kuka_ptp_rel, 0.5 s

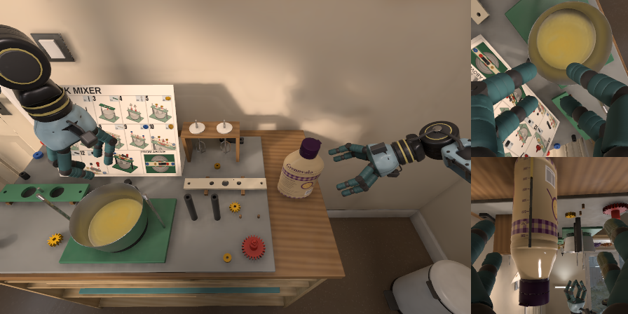R joints 46 64 -57 76 -53 73 -1, 497 -289 999, 7 77 -63, -100 9 0, 100, tips 18 -58 131, 19 58 131, -19 58 131, -19 -59 131. L joints 103 71 -93 116 98 -98 11, 417 295 1138, -1 1 -100, -83 56 1, 26, tips 18 23 130, 19 -19 129, -19 -19 129, -19 19 129. Torso joints 804. Base. Head 0 50. Camera 131 0 1500, 64 0 -77, 0 -100 0

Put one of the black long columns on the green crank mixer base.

R: GRIP(100.5)
L: PTP_REL {A1 -2.42, A2 -4.85, A3 -0.43, A4 1.85, A5 -1.00, A6 2.92, A7 26.03}
L: GRIP(40.3)
